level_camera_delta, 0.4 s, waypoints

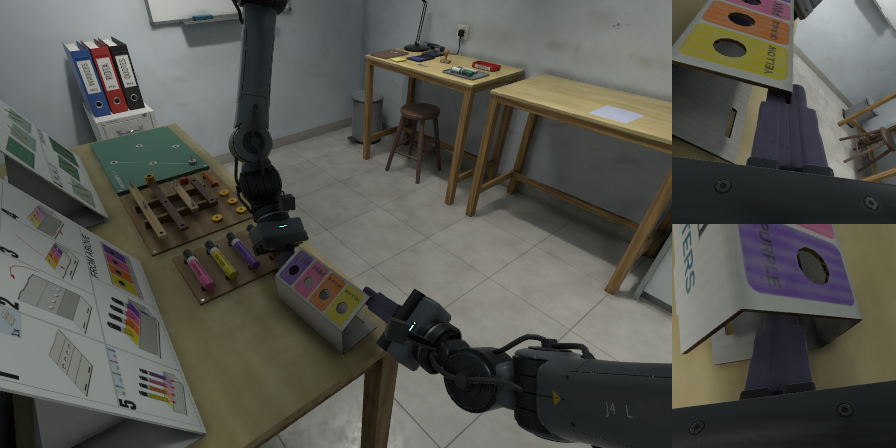R -80 511 521, 34 63 -70, -74 -27 -61, 0. L 50 461 438, -57 18 80, 60 -57 56, 2. Base. Camera 1332, -1 58 81, 100 1 0

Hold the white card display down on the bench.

R501505501501500501500 L499517498464500538498 B500500500
